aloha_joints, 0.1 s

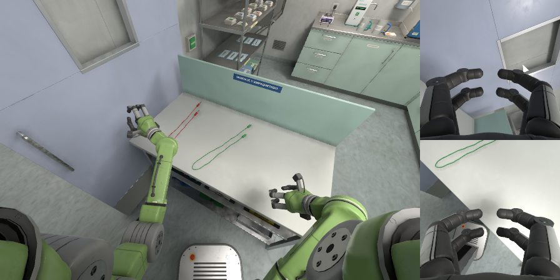R joints 47 -38 26 137 86 -139 97, 324 -271 183, 50 20 -84, 26 -96 -7, 22, tips 18 -19 130, 18 19 130, -18 19 130, -18 -19 130. L joints -5 -15 47 71 78 61 39, 634 346 325, 68 73 9, 22 -31 93, 22, tips 18 19 131, 18 -19 130, -18 -19 130, -18 19 130. Torso joints 847. Base. Head 0 52. Camera 107 0 807, 61 0 -79, 0 -100 0
[-0.090, -0.258, 0.825, 1.240, 1.361, 1.062, 0.674, 0.18, 0.018, 0.019, 0.131, 0.018, -0.019, 0.130, -0.018, -0.019, 0.130, -0.018, 0.019, 0.130, 0.820, -0.659, 0.460, 2.383, 1.498, -2.435, 1.701, 0.17, 0.018, -0.019, 0.130, 0.018, 0.019, 0.130, -0.018, 0.019, 0.130, -0.018, -0.019, 0.130, 0.847, 0.000, 0.000, 0.000, -0.001, 0.909]

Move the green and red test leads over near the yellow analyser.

[-0.092, -0.253, 0.859, 1.240, 1.542, 1.373, 0.695, 0.18, 0.018, 0.020, 0.131, 0.018, -0.019, 0.130, -0.018, -0.019, 0.130, -0.018, 0.019, 0.130, 0.820, -0.659, 0.460, 2.383, 1.498, -2.434, 1.701, 0.17, 0.018, -0.019, 0.131, 0.018, 0.019, 0.130, -0.018, 0.019, 0.130, -0.018, -0.019, 0.130, 0.847, 0.000, 0.000, 0.000, -0.001, 0.909]
